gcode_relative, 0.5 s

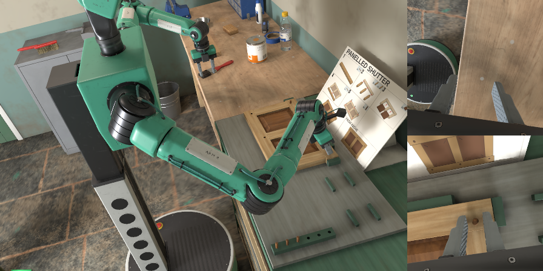R 685 -190 945, 34 0 -94, 0 -100 0, 22. L 376 422 1028, 1 0 -100, 100 1 1, 50. Base. Camera 216 -1058 1870, 4 77 -64, 97 -19 -18

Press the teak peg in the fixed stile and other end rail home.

T1 G91 G1 X-4.7 Y-16.4 Z2.9 A0.0 B0.6 C0.0 S22.3
